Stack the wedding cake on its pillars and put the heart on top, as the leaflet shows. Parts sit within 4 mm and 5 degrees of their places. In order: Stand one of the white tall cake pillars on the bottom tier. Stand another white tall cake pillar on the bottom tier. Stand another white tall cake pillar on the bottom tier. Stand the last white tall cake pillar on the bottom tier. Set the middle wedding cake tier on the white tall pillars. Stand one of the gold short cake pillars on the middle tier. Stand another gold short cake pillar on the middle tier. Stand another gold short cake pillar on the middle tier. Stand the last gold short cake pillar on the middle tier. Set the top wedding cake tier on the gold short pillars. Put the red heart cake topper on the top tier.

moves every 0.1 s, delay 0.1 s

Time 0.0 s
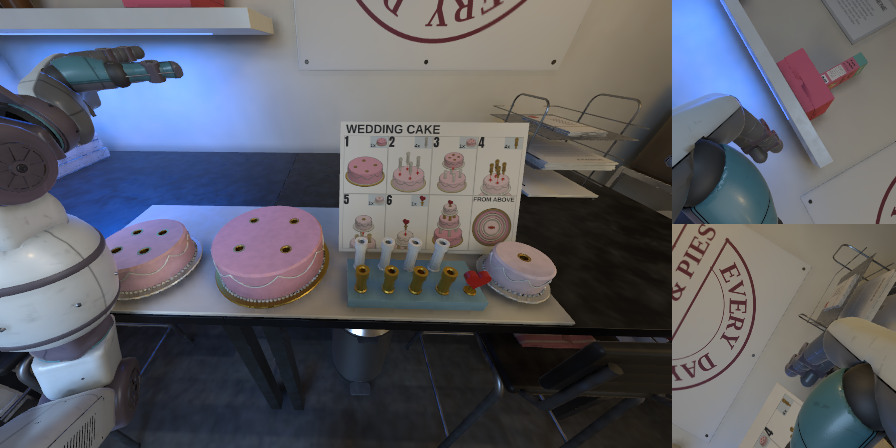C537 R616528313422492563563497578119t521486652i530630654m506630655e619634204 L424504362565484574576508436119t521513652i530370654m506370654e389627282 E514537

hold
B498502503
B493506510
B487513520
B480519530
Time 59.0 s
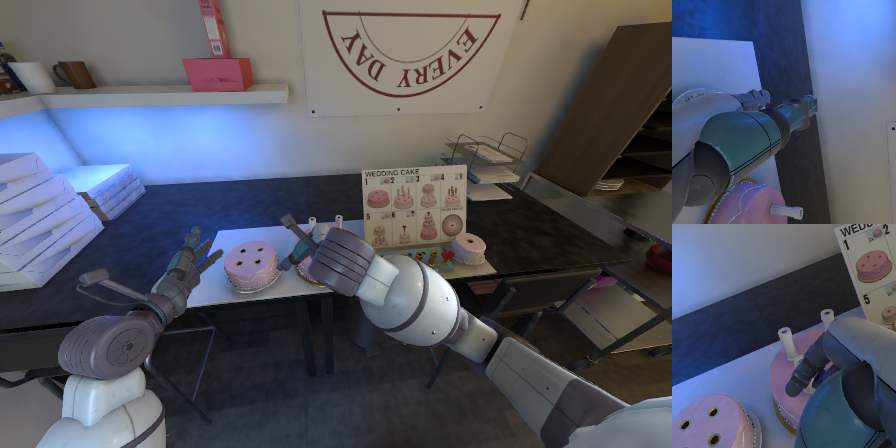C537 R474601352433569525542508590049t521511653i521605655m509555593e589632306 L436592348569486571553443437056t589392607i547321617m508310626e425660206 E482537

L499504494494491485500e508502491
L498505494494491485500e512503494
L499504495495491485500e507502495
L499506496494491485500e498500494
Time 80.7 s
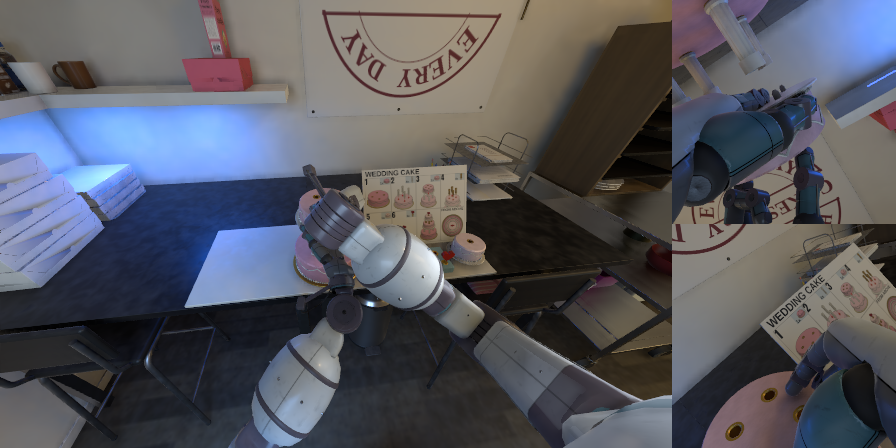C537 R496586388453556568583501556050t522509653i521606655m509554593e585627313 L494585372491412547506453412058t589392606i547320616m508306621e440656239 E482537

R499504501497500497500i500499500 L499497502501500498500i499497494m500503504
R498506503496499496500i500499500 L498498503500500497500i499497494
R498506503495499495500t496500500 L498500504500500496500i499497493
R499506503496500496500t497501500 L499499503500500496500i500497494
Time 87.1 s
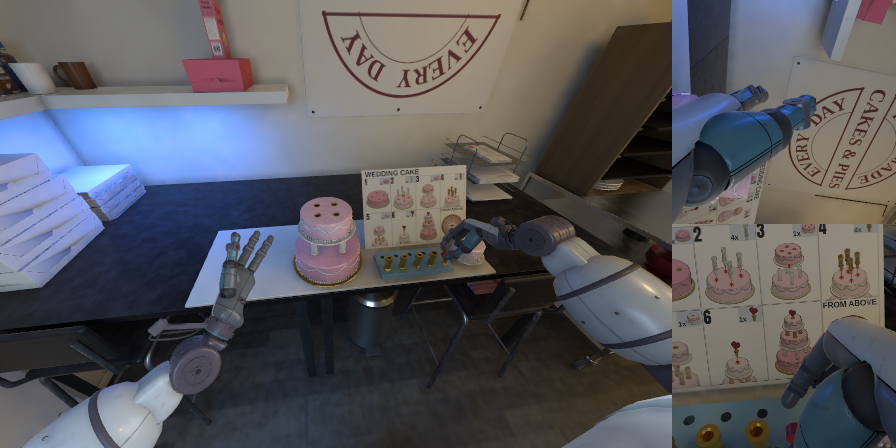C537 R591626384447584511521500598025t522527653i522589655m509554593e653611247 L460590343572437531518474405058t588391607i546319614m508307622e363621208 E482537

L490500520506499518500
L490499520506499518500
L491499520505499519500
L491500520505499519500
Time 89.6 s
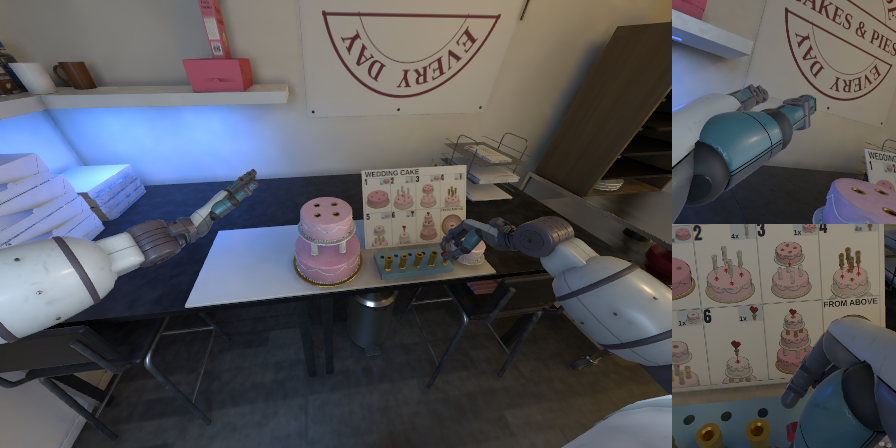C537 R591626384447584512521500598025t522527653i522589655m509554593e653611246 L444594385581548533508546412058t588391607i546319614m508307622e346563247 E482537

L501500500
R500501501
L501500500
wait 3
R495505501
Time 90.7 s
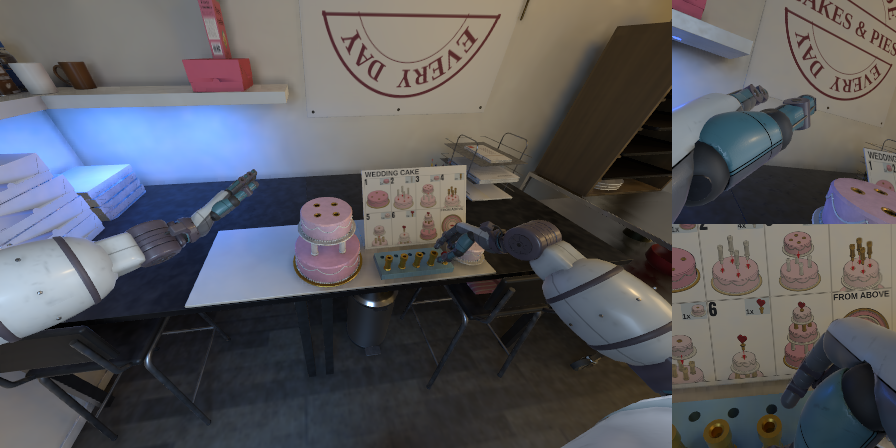C537 R587631385447584511521500598025t522527653i522589655m509554593e652612248 L444594385581548533508546412058t588391607i546319614m508307622e346564247 E482537

R491505502
hold
R499501500
hold
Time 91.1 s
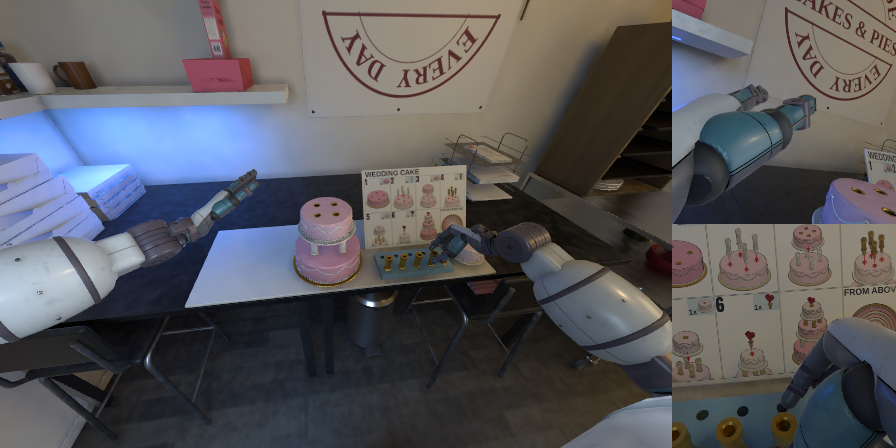C537 R584633386447584512521500598025t522527653i522589655m509554593e650614249 L444594385581548533508546412058t588391607i546319614m508307622e346564247 E482537

Rt500502500i501496500
Rt500504500i501494500
hold
Rt500504500i500495500
Rt500503500i500495500
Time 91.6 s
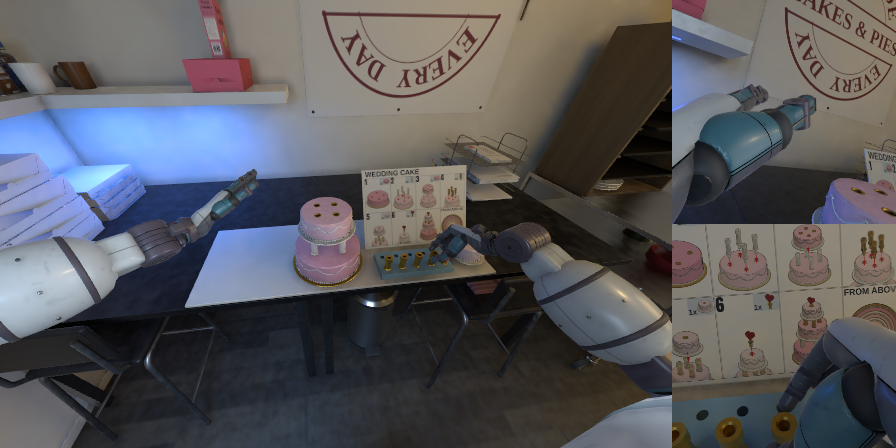C537 R584633386447584512521500598018t522531653i523583655m509554593e650614249 L444594385581548533508546412058t588391607i546319614m508307622e346564247 E482537

Rt499503500i500495500
Rt500503500i501494500
Rt500504500i501495500
Rt500504500i501495500
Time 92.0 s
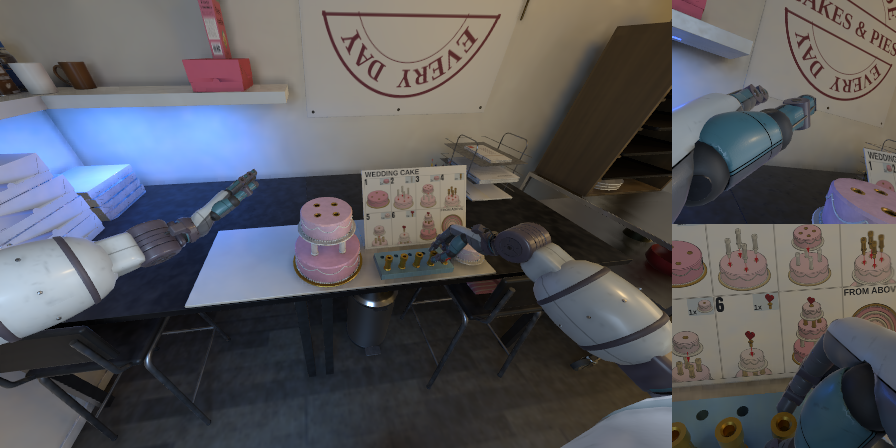C537 R584633386447584512521500598011t521534653i524577655m509554593e650614249 L444594385581548533508546412058t588391607i546319614m508307622e346564247 E482537

Rt500504500i501495500
Rt500502500i500496499m500500499
Rt501507498i501491497m500500497
Rt501513496i502487495m500499496
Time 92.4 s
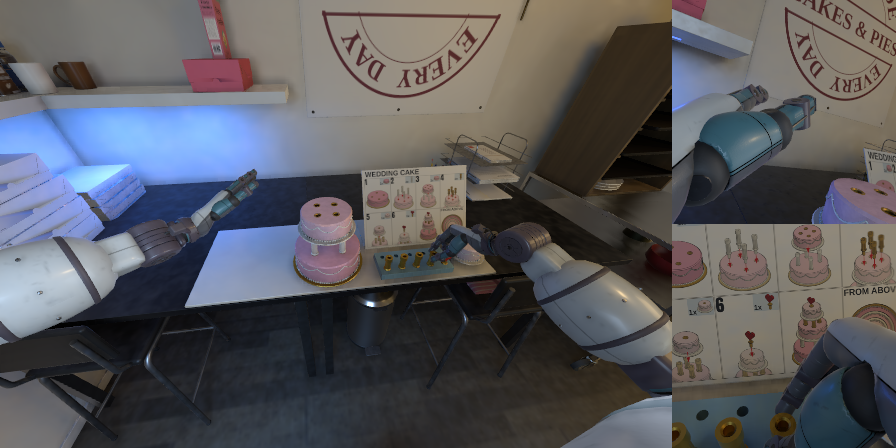C537 R584633386447584512521500598009t521535653i524575655m509554592e650614249 L444594385581548533508546412058t588391607i546319614m508307622e346564247 E482537

Rt501514496m500499496
Rt501515496i502487496m500500496
Rm500500496
Rt502514497i502486496m500500496
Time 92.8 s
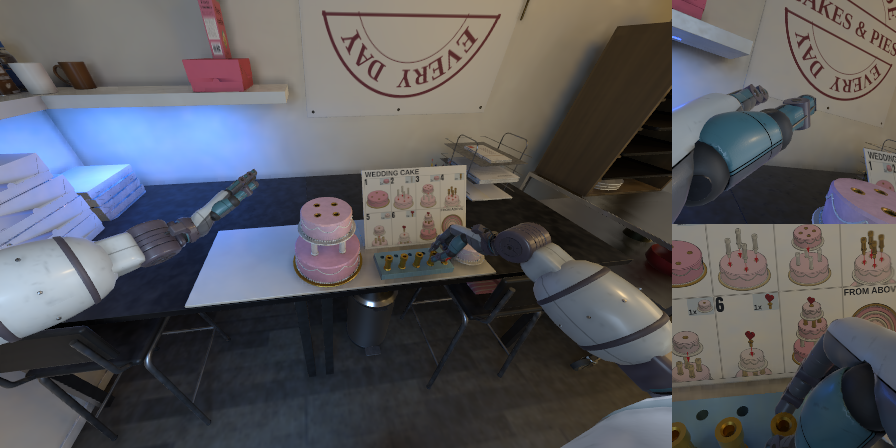C537 R584633386447584512521500598007t521536653i524574655m509554588e650614249 L444594385581548533508546412058t588391607i546319614m508307622e346564247 E482537

Rm500500496
hold
R500495500m500500496
R500485500
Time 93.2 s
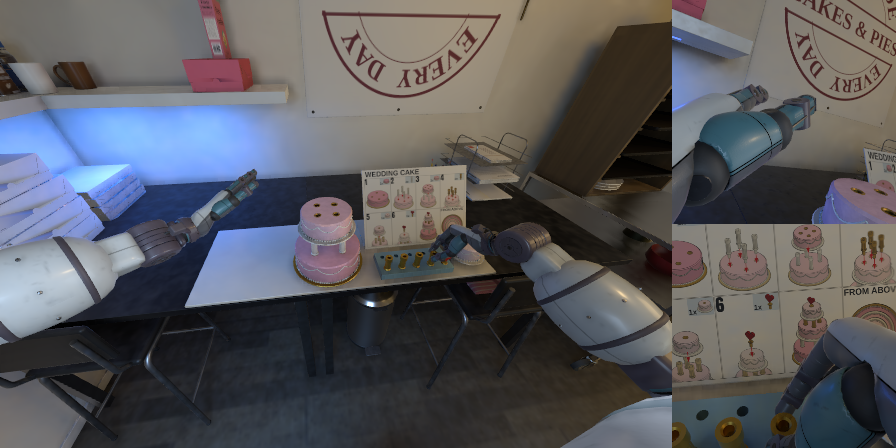C537 R584632386447584512521500598007t521536653i524574655m509554583e650614249 L444594385581548533508546412058t588391607i546319614m508307622e346564247 E482537

R499474501
R499466501t503514496m500501498
R496460501
R491453502e510478520
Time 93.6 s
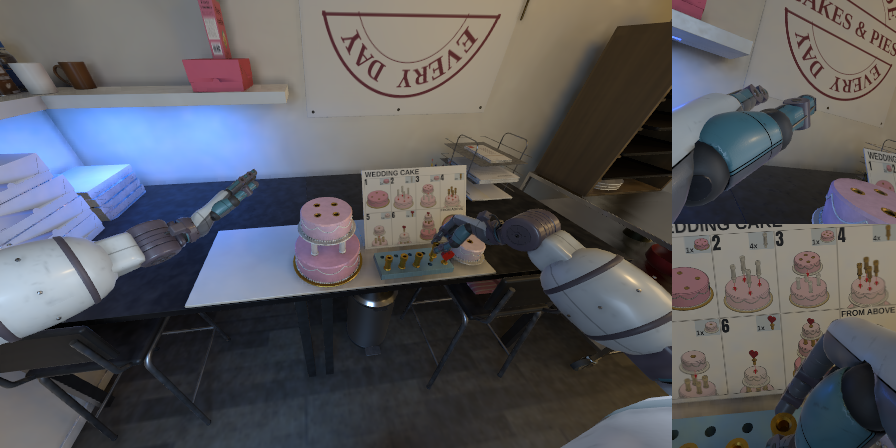C537 R583618386447584512521500598008t521537653i524574655m509555580e653609253 L444594385581548533508546412058t588391607i546319614m508307622e346564247 E482537

R480453503m500501499e510475527
R466459505e506475534
R457467506e503475538
R455468507500501500500
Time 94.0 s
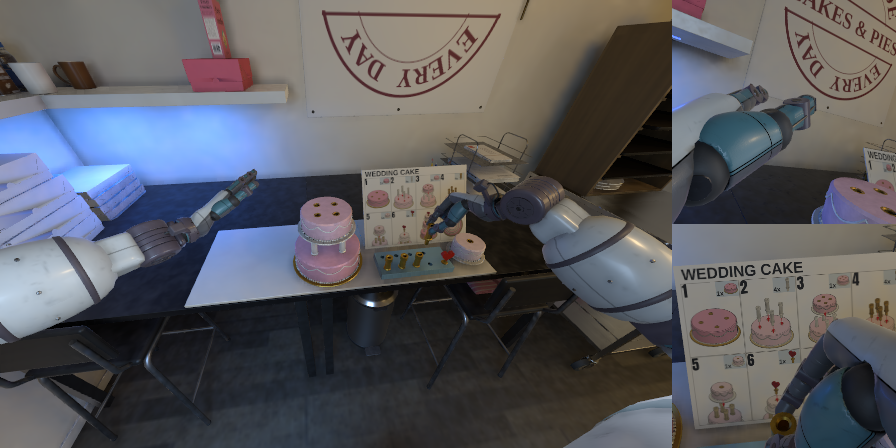C537 R570601387447584512521500598008t521537653i524574655m509556579e656598267 L444594385581548533508546412058t588391607i546319614m508307622e346563247 E482537

R457473506e501468538
R463475504e501468533
R468478504e496478530
R469481504e484500531
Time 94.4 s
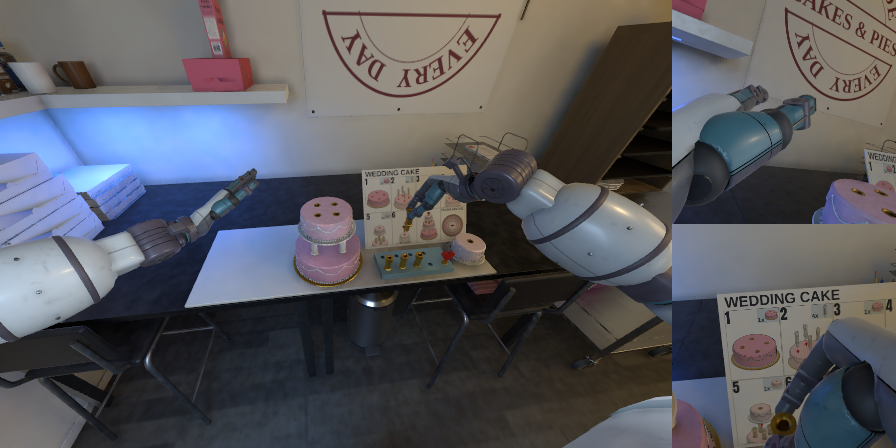C537 R555591389448584512523500597008t521537653i524574655m509556579e656587279 L444594385581548533508546412058t588391607i546319614m508307622e346563247 E482537

R467479505e470523534
R465480504e459536537
R462478505e455531541
R458475506e456516545
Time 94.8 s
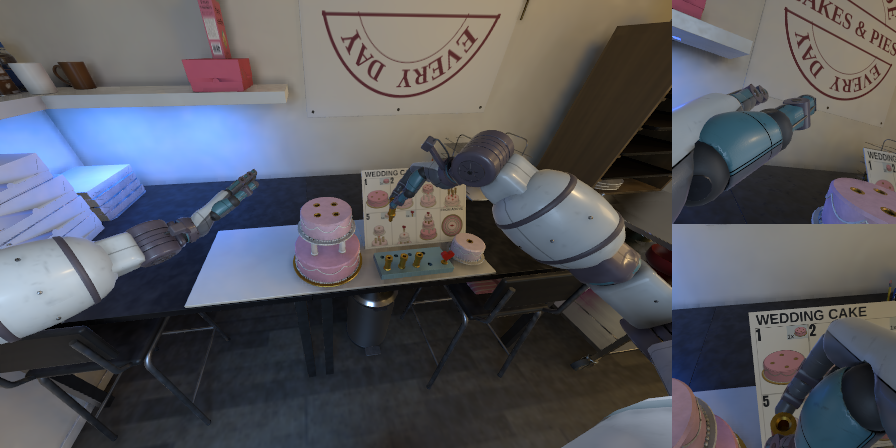C537 R539581391447584512523500597008t521537653i524574655m509556579e640597297 L444594385581549533508546411058t588391607i546319614m508307622e346563247 E482537

R454475506e457504545
R453481507500501500500
R453488509501501500500
R453496511
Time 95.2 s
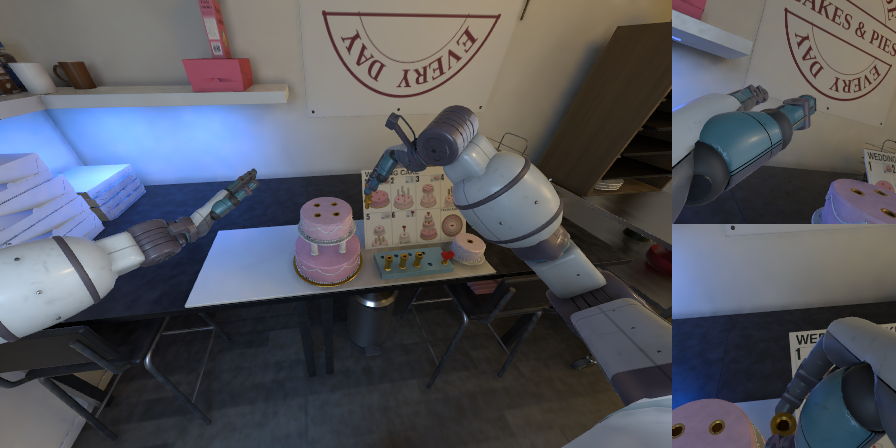C537 R520574395447584513524500597008t521537653i524574655m509556579e622599315 L444594385581548533508546412058t588391607i546319614m508307622e346563247 E482537

R454500512
R455502512
R455502511500501500500
R455502511
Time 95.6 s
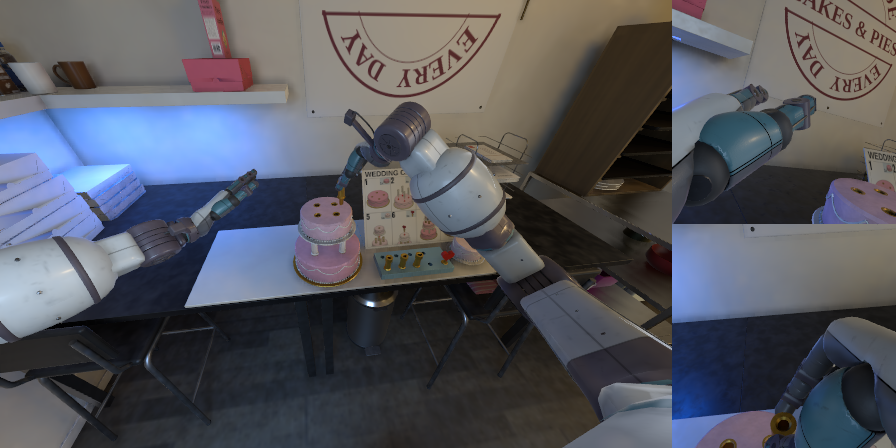C537 R503574399447584513524500597008t521537653i524574655m509556579e608601323 L444594385581548533508546412058t588391607i546319614m508307622e346563247 E482537

R458502510
R466502508e472498513
R478501505t504514497
R491500503
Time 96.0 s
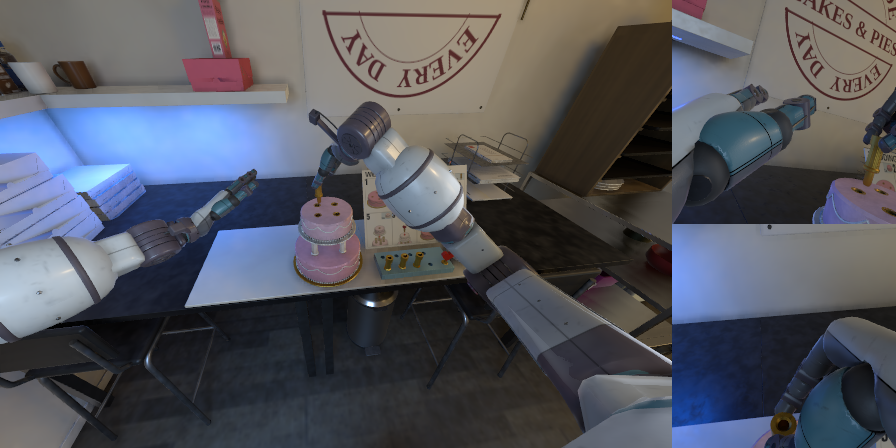C537 R486575403447584513524501597008t521537653i524574655m509556579e591600332 L444594385581548533508546412058t588391607i546319614m508307622e346563247 E482537

hold
hold
hold
R501505500
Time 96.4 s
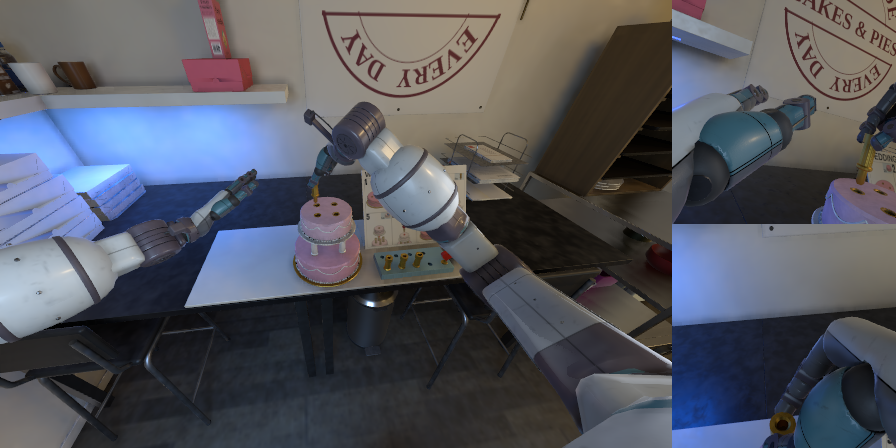C537 R486575404447584513524500597008t523536653i524574655m509556579e590601332 L444594385581548533508546412058t588391607i546319614m508307622e346564247 E482537

R502509500
R502510500
R501508500
R500509500
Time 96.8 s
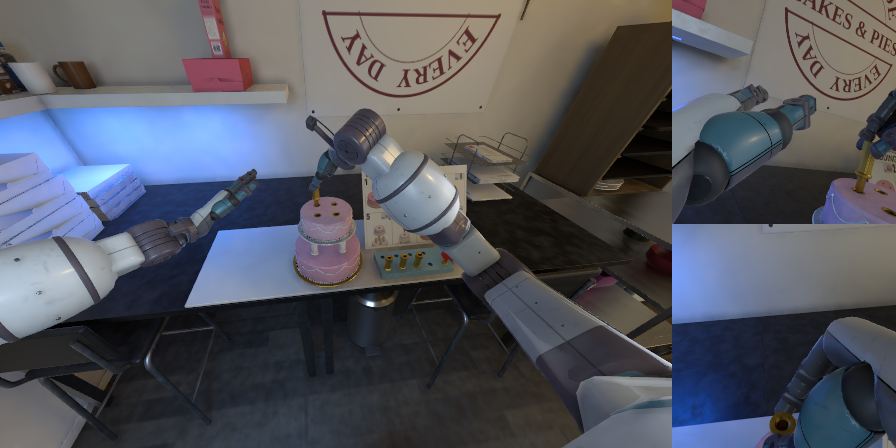C537 R486578404447584513524500597008t523536653i524574655m509556579e591602331 L444594385581548533508546412058t588391607i546319614m508307622e346564247 E482537

R500511500t501514496
R501512501
R501511501
R501507500
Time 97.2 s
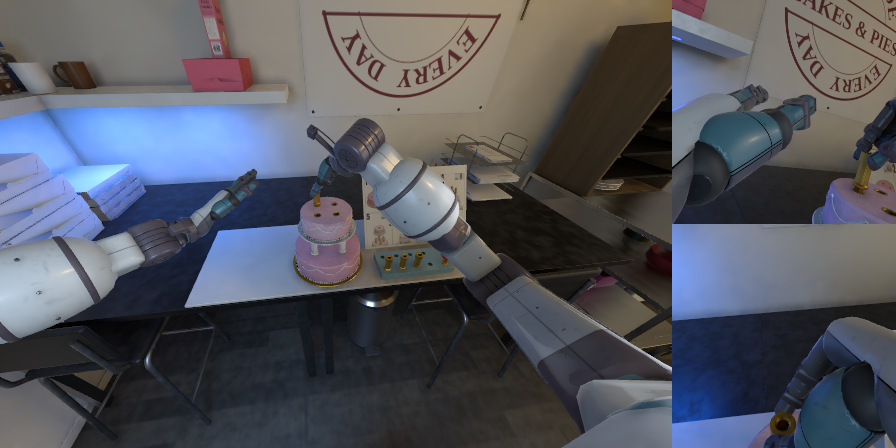C537 R487583404447584513524500597008t522537653i524574655m509556579e593605328 L444594385581548533508546412058t588391607i546319614m508307622e346564247 E482537

hold
hold
hold
Rt501510498i501489497
Rt500503499i500496499
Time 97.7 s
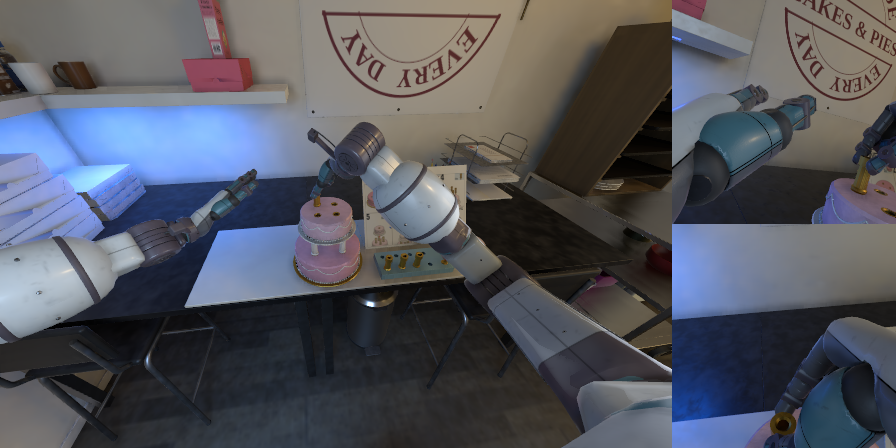C537 R487584404447584513524500597008t522537653i524574655m509556579e593605328 L444594385581548533508546412058t588391607i546319614m508307622e346564247 E482537

Rt500499500i500501500
hold
Ri500501500
Rt500499500i500501500
Rt500497500i500503500
Rt500493500i499508499m500499503
